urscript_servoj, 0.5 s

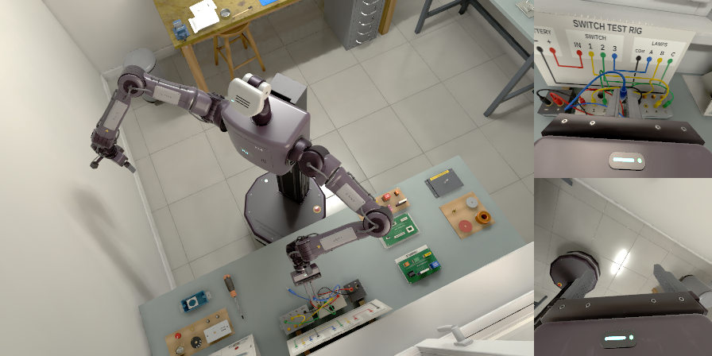R joints -32 129 -20 86 -33 36 111, 403 -591 211, 0 0 -100, 0 -100 0, 110. L joints 48 77 -86 118 -31 -83 152, 440 442 151, 52 68 -52, 80 -59 3, 11. Torso joints 778. Base. Camera 585 482 1729, -28 -28 -92, -54 84 -9
servoj([-0.5548, 2.2565, -0.3410, 1.5087, -0.5752, 0.6219, 1.9384]) # right
rq_move(0) # right
servoj([0.8305, 1.3483, -1.5043, 2.0584, -0.5458, -1.4443, 2.6589]) # left
rq_move(230) # left
set_torso([0.778])
set_base([0.000, 0.000, 0.0000])

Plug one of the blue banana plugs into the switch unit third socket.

servoj([-0.5514, 2.2566, -0.3433, 1.5107, -0.5757, 0.6216, 1.9379]) # right
servoj([0.9317, 1.2154, -1.7691, 1.8508, -0.3351, -1.4402, 2.6175]) # left
rq_move(255) # left
set_base([0.000, 0.000, -0.0003])
